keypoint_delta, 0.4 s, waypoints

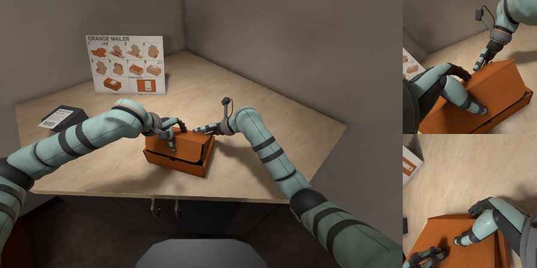R -14 447 410, -97 22 -5, 16 84 52, 63, tips 12 1 105, 17 77 105, 4 78 106. L -74 401 337, 31 95 -7, -30 3 -95, 72, tips 13 4 104, 18 -80 105, 4 -81 105. Base. Head 0 45. Camera 533, 0 74 67, 100 0 0

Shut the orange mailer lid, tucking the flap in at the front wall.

R499500500502504502500497497t500500500i499500501m499498499 L506504520498492493487509462t500489501i500500500m498505500 B500500500
